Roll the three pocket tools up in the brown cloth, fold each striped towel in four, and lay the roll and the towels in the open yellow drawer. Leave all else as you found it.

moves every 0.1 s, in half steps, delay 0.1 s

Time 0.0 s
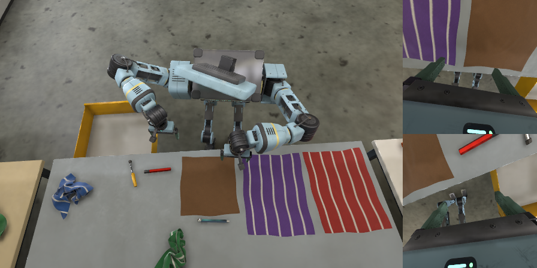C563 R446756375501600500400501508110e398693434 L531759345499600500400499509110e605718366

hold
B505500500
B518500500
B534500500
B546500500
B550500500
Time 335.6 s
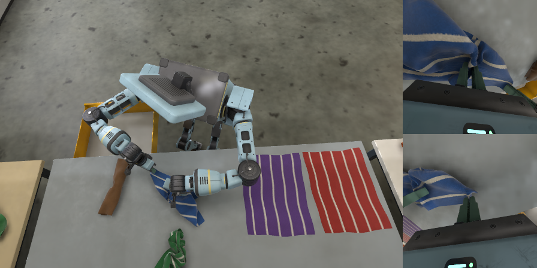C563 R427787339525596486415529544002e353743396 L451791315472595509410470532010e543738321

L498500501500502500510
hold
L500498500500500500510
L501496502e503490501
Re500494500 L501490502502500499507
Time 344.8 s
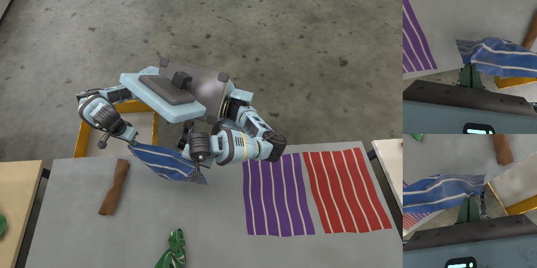C563 R422717348511599496407512534002e366704395 L488717325488599504407488534002e561700336

hold
hold
hold
hold
hold
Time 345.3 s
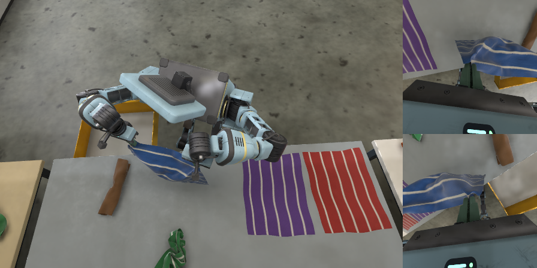C563 R422717348511599496407512534002e366704395 L488717325488599504407488534002e561700336

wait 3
R499504503 L504504502
R500508507499498498500 L506508506501498502500
R499512510 L509512506
R499514513 L511512507501500502500
R499514513 L513514509
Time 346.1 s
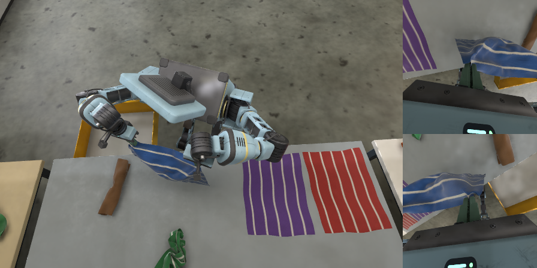C563 R421719350512599495406513533002e364706396 L490719326488599504406487533002e564701336

R501516513499500498500 L513516509501500502500
R500518512 L513518509
R497518511 L511518507501500502500
R498516508501500497500 L510518505
R499518506 L507518503501500502500
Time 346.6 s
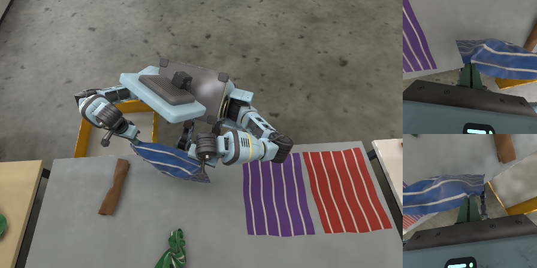C563 R421724353513599495407514533002e360709398 L493724328486599505407486533002e569705336

R498520504 L503518501
R497518499 L499518498
R497518495 L499520494
R496520490 L496520490
R497522488 L497522488
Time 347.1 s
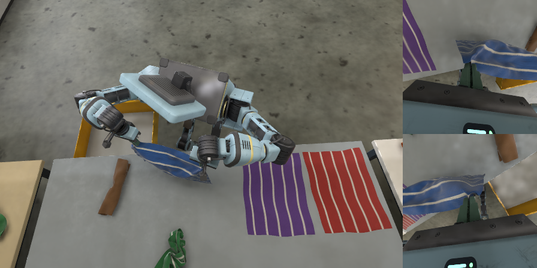C563 R421729353514599495407515533002e359712398 L493729328486599505407485533002e570707335

R495522484 L496522486
R494522483 L494522483
R492524479 L492522479
R487526472498500501500e497508499 L490524473
R486526466 L488526465
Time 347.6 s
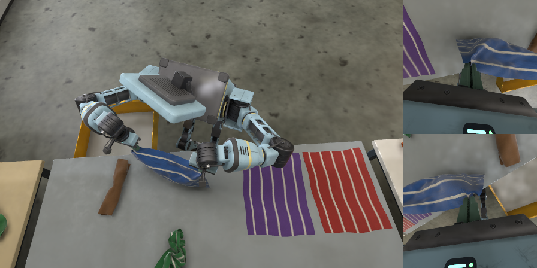C563 R419735348514599495407515533002e358715397 L492735323486599505407485533002e569711333

R486526462 L487528461e487508491
R486528459 L486528459e486504492
R484528460 L486528459
R486528462 L487526461
R486528462 L488526462
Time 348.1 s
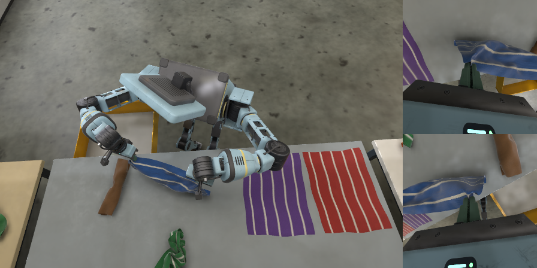C563 R415742338514599495407515533002e359719394 L488742312486599505407485533002e565713331

R487526464 L487526464
R487526464 L487526464
R487526464 L487526464
R486526466 L489526464
R486528466 L489528464
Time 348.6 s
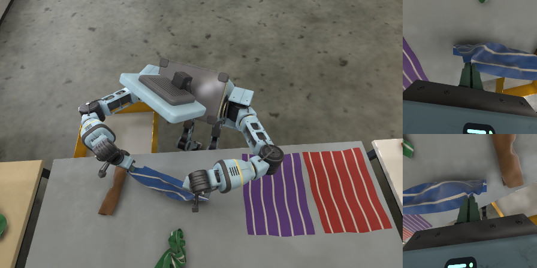C563 R412749328514599495407515533002e361723390 L484749302486599505407485533002e560717328

R487526464 L488528465
R487526464499500503500 L487526464
R486528462 L487526461
R484530460 L487528461e474504493
R484530460 L486530459e475506494
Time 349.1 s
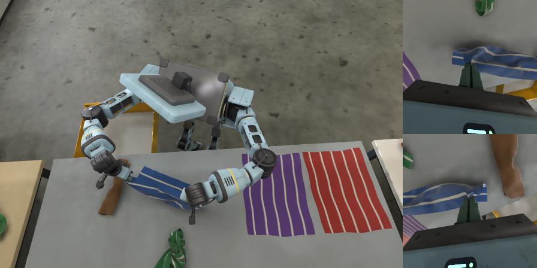C563 R408756318514599495407515533002e365727385 L481756292485599505407484533002e554720325

R483530461 L486528459
R486528462 L487530461
R487526464e519504486 L487526464
R489524467 L487522468
R489518474 L491518475
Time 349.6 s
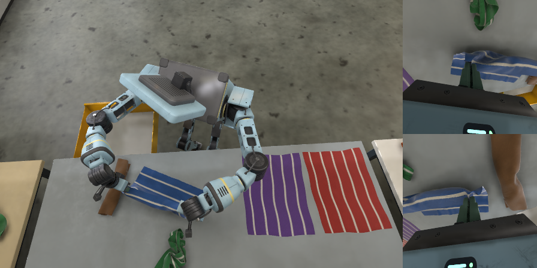C563 R404764307514599495407515533002e370729380 L477764282485599505407484533002e546724323

R493512485 L495512484
hold
hold
hold
hold
